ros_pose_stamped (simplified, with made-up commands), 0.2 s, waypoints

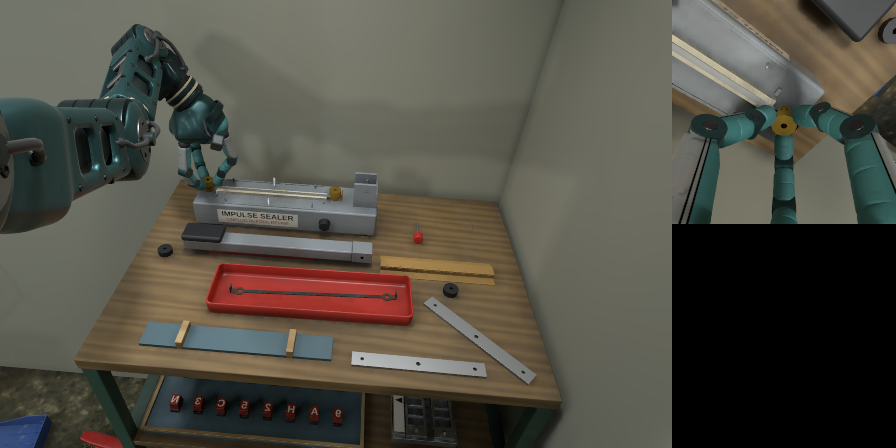R 644 16 82, 0 0 -100, -4 100 0, 18, tips 0 -17 153, 15 9 152, -16 9 153. Base. Camera -88 -205 574, 78 -3 -63, 0 -100 4
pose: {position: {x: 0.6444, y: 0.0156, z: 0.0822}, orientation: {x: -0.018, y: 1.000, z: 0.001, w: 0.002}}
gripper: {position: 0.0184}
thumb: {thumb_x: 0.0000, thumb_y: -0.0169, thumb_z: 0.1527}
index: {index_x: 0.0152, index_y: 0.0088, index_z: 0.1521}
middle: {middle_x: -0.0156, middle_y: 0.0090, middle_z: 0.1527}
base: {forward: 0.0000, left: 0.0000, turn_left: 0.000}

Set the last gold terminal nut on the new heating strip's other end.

pose: {position: {x: 0.6441, y: 0.0156, z: 0.0818}, orientation: {x: -0.018, y: 1.000, z: 0.001, w: 0.002}}
gripper: {position: 0.0209}
thumb: {thumb_x: 0.0000, thumb_y: -0.0187, thumb_z: 0.1526}
index: {index_x: 0.0169, index_y: 0.0094, index_z: 0.1522}
middle: {middle_x: -0.0169, middle_y: 0.0102, middle_z: 0.1527}
base: {forward: -0.0002, left: 0.0000, turn_left: 0.000}
